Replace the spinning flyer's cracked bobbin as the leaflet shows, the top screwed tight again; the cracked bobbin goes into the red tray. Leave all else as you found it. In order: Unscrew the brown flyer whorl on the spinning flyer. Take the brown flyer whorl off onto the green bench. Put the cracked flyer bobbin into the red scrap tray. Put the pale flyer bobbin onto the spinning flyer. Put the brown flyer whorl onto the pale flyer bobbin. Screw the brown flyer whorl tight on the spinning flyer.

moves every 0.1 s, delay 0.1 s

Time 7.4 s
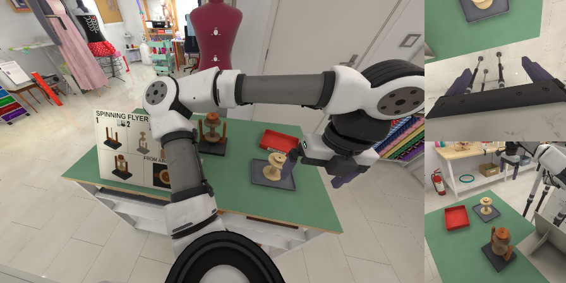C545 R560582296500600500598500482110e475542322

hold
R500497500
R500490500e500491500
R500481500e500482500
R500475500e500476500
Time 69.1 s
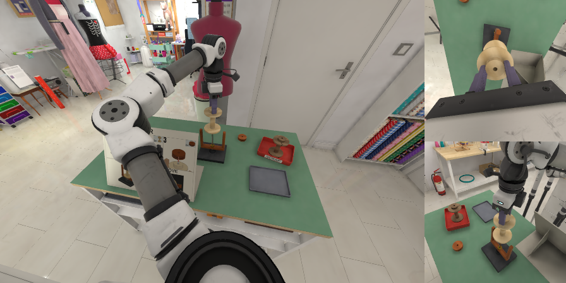C544 R499585384500600500520500402038e451549312

R499506500500500500500
hold
hold
hold
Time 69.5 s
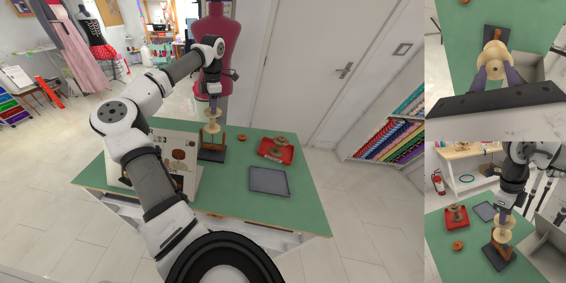C544 R499585384500600501520500402038e450549312

R500503499
R500500497
hold
hold
R499501500
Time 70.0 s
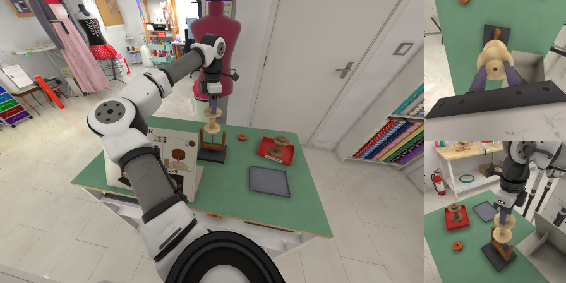C545 R499585384500600501520501402038e450549311

R499503502
R499503504
R499503505
R499505503
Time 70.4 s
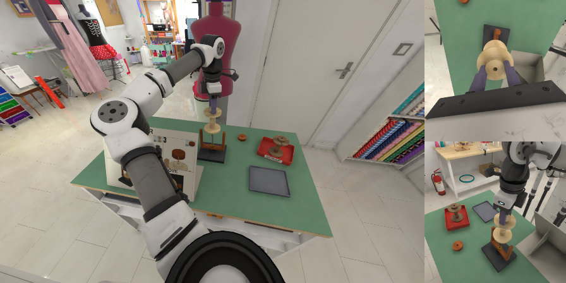C544 R498585385501600499520499402038e451549312

R500506500
R500506499
hold
hold
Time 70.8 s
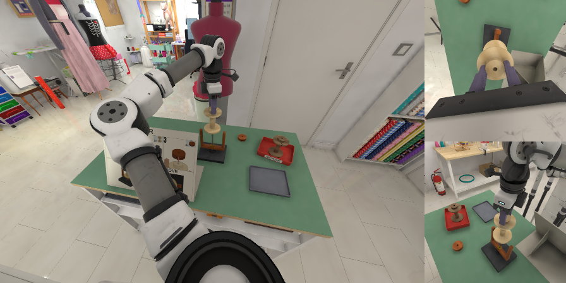C544 R498585384500600501520500402038e450549312

R502503501
R503500501
R503500501
hold
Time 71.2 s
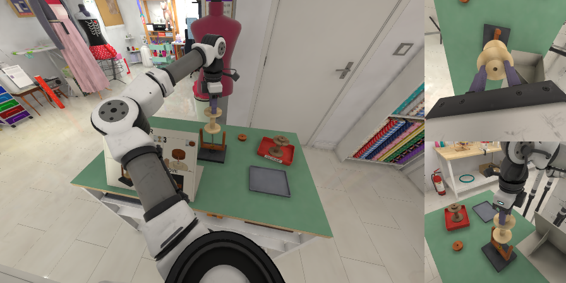C545 R499585384500600500520500402038e451549312

R499501500
R497502500
R496502499
R496501499
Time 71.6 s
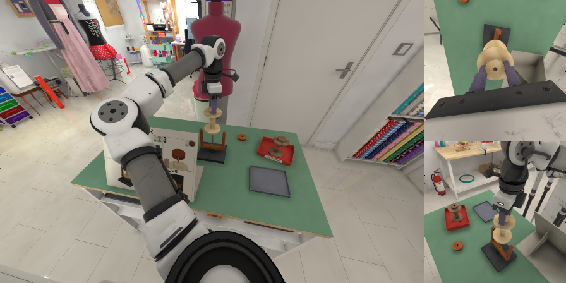C545 R498585384501600500520500402038e450549311

R498502500
R500503501
R502503501
R501501500
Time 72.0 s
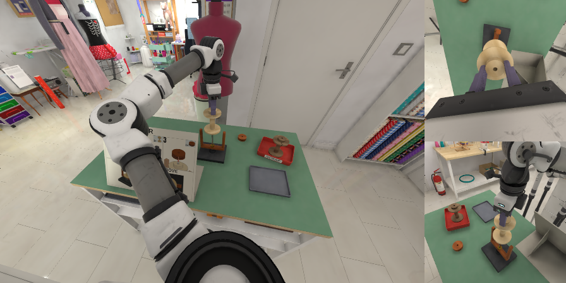C545 R498586384500600500520500402038e450550311

hold
hold
R500514500
R500530500
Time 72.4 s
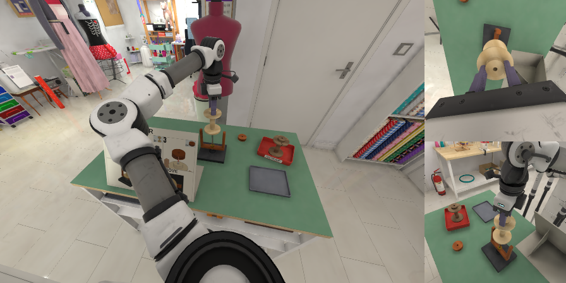C545 R498588384500600500520500402038e450550311

R500545500
R500548500
R500543499e492523502
R500533499
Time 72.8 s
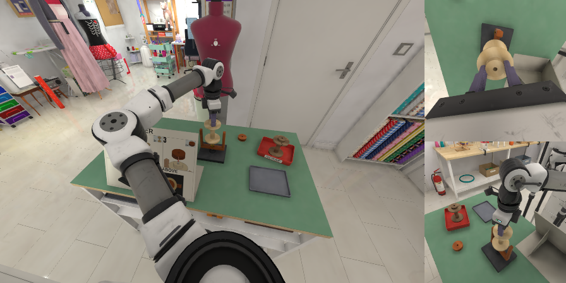C545 R498606384500600500520500402038e446559312

R500521499
R500513500
R500508500
R500506500500500500530
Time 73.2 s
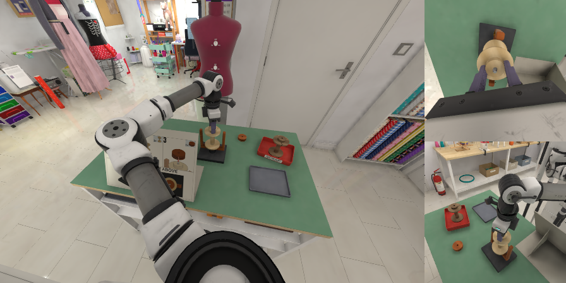C545 R498613384500600500520500402038e445563312

R500503500
R500502500
hold
hold
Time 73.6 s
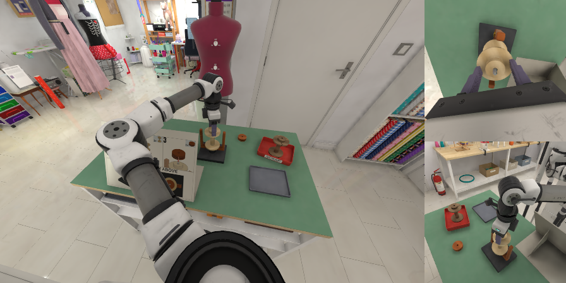C545 R498614384500600500520500402068e445563312

hold
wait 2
R500488500500500500504
R500475500
R502461501
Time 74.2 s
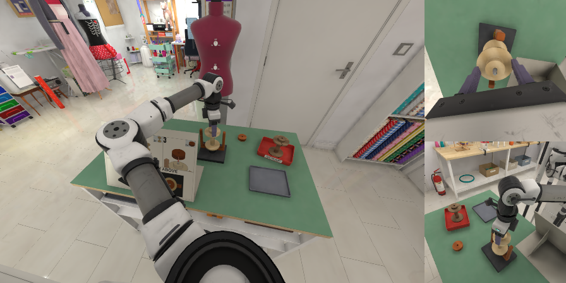C545 R498611384500600500520500402068e445561312

R505458503
R513466509
R521482514
R530504520
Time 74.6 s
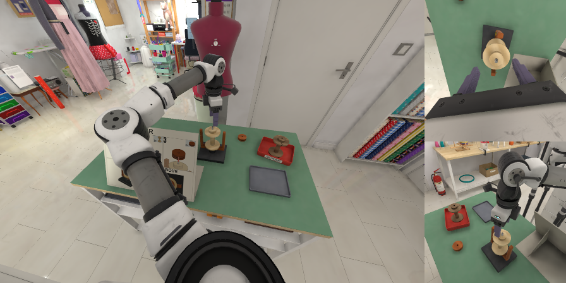C544 R502596386500600500520500402072e452554315

R535521524
R539532526
R540535526
R540536526
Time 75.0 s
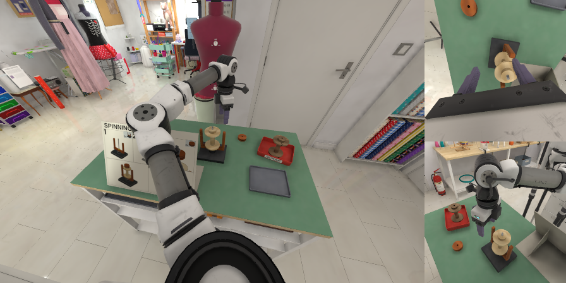C545 R516604396500600500520500402072e466559325

R540537526
R540537526
R540537526
R538538525
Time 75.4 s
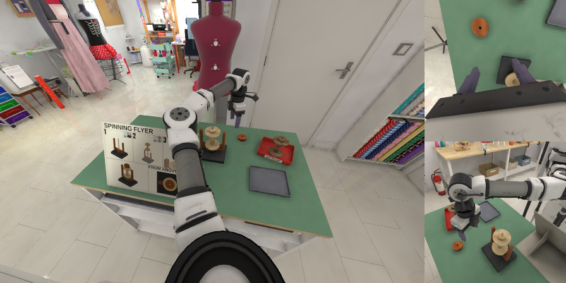C545 R532619406500600500520500402072e485568333

R535539523
R525538517
R515536510
R506528505
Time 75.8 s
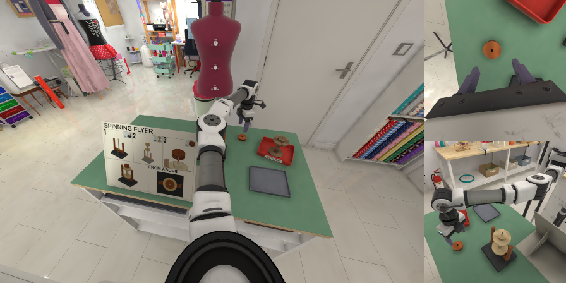C545 R544634414500600500520500402072e501577335

R502520502
R501511501500500500500
R500506500
hold
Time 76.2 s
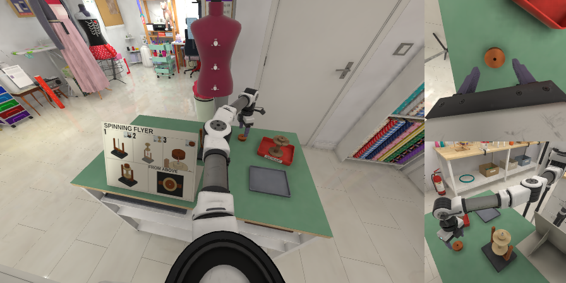C545 R545641415500600500520500402072e503580335

R499501500
hold
hold
hold
R501512500
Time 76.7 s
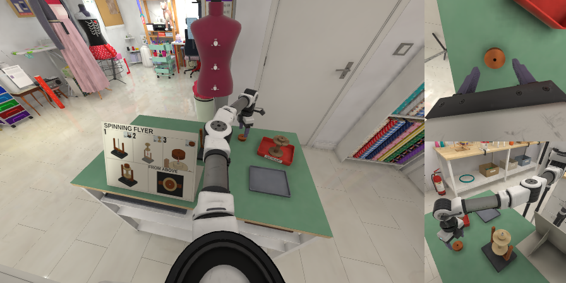C545 R545641415500600500520500402072e503580335

R501524501
R501529501
R500523501
R500516500
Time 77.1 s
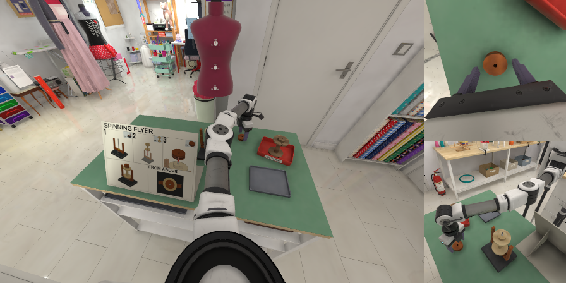C545 R545651415500600500520500402072e505585335

R500510500
R500505500
R500502500
hold
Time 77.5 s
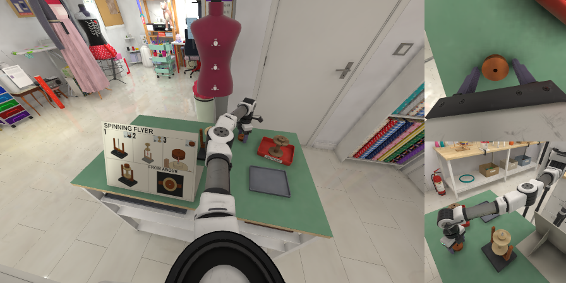C545 R545654415500600500520500402072e505586335

R500500500500500500460
R500500500500500500460
R500500500500500500460
R500500500500500500460
R500500500500500500460
